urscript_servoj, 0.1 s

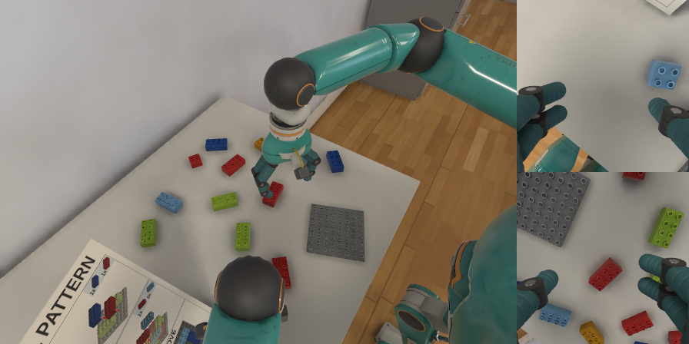R joints 131 32 -72 81 101 -97 20, 497 64 155, 0 0 -100, 51 86 0, 71, tips 0 -49 146, 12 39 147, -12 39 147. L joints 84 103 -44 136 -76 88 18, 365 303 85, -2 2 -100, 76 -65 -3, 73, tips 0 50 146, 12 -40 147, -12 -40 147. Torso joints 330. Base. Camera 292 353 640, 43 -44 -79, -76 -65 -5
servoj([2.2832, 0.5532, -1.2513, 1.4142, 1.7621, -1.7004, 0.3460]) # right
rq_move(111) # right
set_thumb([0.000, -0.049, 0.146]) # right
set_index([0.012, 0.039, 0.147]) # right
set_middle([-0.012, 0.039, 0.147]) # right
servoj([1.4726, 1.7934, -0.7689, 2.3687, -1.3222, 1.5395, 0.3114]) # left
rq_move(107) # left
set_thumb([0.000, 0.050, 0.146]) # left
set_index([0.012, -0.040, 0.147]) # left
set_middle([-0.012, -0.040, 0.147]) # left
set_torso([0.330])
set_base([0.000, 0.000, 0.0000])

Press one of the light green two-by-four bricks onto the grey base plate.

servoj([2.2576, 0.3721, -1.2942, 1.1825, 1.6881, -1.6286, 0.4442]) # right
rq_move(139) # right
set_thumb([0.000, -0.040, 0.146]) # right
set_index([0.012, 0.034, 0.147]) # right
set_middle([-0.012, 0.034, 0.147]) # right
servoj([1.4157, 1.8481, -0.7925, 2.4078, -1.3512, 1.4589, 0.3867]) # left
rq_move(137) # left
set_thumb([0.000, 0.041, 0.146]) # left
set_index([0.012, -0.035, 0.147]) # left
set_middle([-0.012, -0.035, 0.147]) # left
